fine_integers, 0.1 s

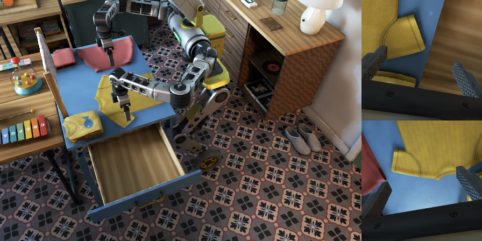R 456 -59 1000, 0 0 -100, 0 100 0, 110. L 464 224 892, 0 0 -100, -4 100 0, 110. Base. Camera 569 1227 1949, -24 -61 -76, -93 36 0
45582,-5946,100041,-5,31415,0,11000,46445,22422,89197,-608,31392,18,11000,0,0,0

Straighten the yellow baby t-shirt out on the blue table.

44400,-4845,99541,-2,31416,0,10400,46538,22389,88896,-605,31397,6,10400,-12,1,-3
